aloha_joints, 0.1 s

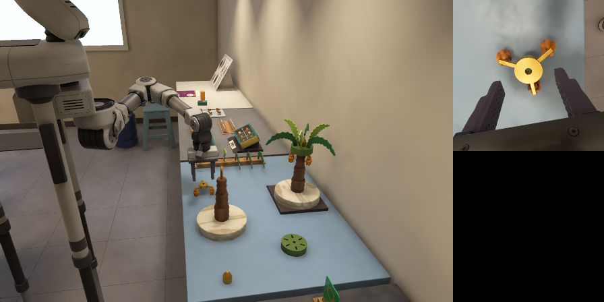R joints -55 102 94 133 84 79 28, 587 -71 69, 1 -1 -100, -97 25 -1, 61. Torso joints 583. Base. Camera 204 -1087 674, 39 82 -41, 90 -43 0
[-0.961, 1.777, 1.632, 2.317, 1.461, 1.375, 0.487, 0.56, 0.583, 0.000, 0.000, 0.000]

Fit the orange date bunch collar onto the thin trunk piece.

[-0.951, 1.753, 1.689, 2.322, 1.518, 1.349, 0.474, 0.56, 0.583, 0.000, 0.000, 0.000]
